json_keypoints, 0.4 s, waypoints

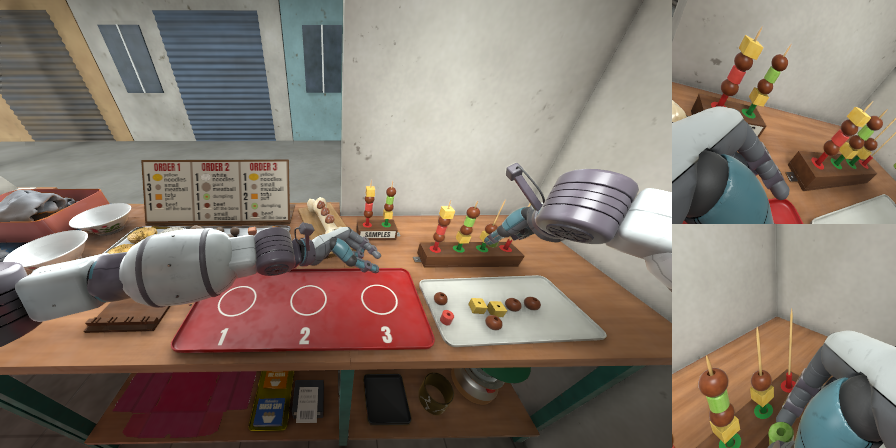R 747 -304 170, 41 28 -86, 57 -82 0, 5, tips 22 40 153, 24 76 154, 9 54 82. L 680 -5 107, -7 -89 -44, -100 6 3, 16, tips 21 -32 153, 23 -83 155, 8 -54 92. Base. Head 10 34. Camera 241 15 509, 82 14 -56, 17 -98 0
{"right": {"points": [697.6, -337.7, 273.5, 740.2, -293.3, 169.8, 754.2, -313.7, 169.8], "thumb": [21.8, 39.9, 152.6], "index": [23.7, 76.0, 154.4], "middle": [8.7, 54.1, 82.0]}, "left": {"points": [688.6, 102.3, 159.9, 662.6, -3.9, 107.2, 698.4, -6.2, 106.3], "thumb": [21.2, -32.4, 153.4], "index": [22.6, -83.3, 155.3], "middle": [8.1, -54.0, 92.2]}, "base": [0.0, 0.0, 0.000], "head": [0.174, 0.592]}

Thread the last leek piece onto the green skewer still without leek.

{"right": {"points": [752.7, -369.3, 339.6, 803.2, -335.7, 235.6, 811.5, -353.9, 235.7], "thumb": [23.7, 58.3, 147.4], "index": [26.6, 57.5, 148.2], "middle": [8.8, 55.2, 78.6]}, "left": {"points": [688.6, 102.4, 159.6, 662.5, -3.8, 106.9, 698.4, -6.1, 106.0], "thumb": [21.4, -32.5, 153.4], "index": [22.9, -82.5, 155.2], "middle": [8.5, -54.1, 91.9]}, "base": [-0.2, 0.1, 0.000]}
